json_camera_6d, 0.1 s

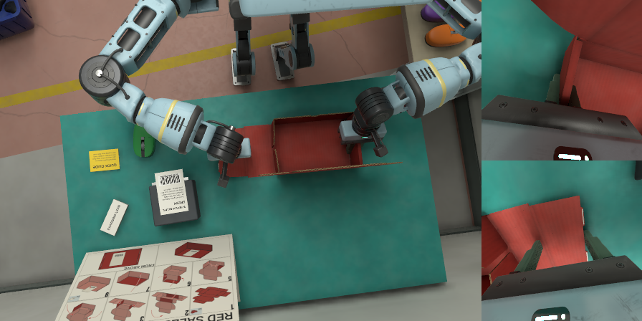R -25 -21 1052, 5 7 100, -99 9 5, 80. L 323 -34 1057, 2 46 89, -100 9 -2, 9. Base. Camera 1869, 1 -7 -100
{"right": {"position": [-0.025, -0.021, 1.052], "rotation": [0.088, 0.993, -0.077, -0.995, 0.092, 0.046], "gripper": 0.080}, "left": {"position": [0.323, -0.034, 1.057], "rotation": [0.094, 0.885, -0.456, -0.995, 0.094, -0.022], "gripper": 0.009}, "base": [0.000, 0.000, 0.000]}

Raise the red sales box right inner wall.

{"right": {"position": [-0.017, -0.022, 1.032], "rotation": [0.089, 0.994, -0.069, -0.994, 0.093, 0.057], "gripper": 0.066}, "left": {"position": [0.327, -0.030, 1.073], "rotation": [0.093, 0.867, -0.490, -0.995, 0.095, -0.019], "gripper": 0.006}, "base": [0.000, 0.000, 0.000]}
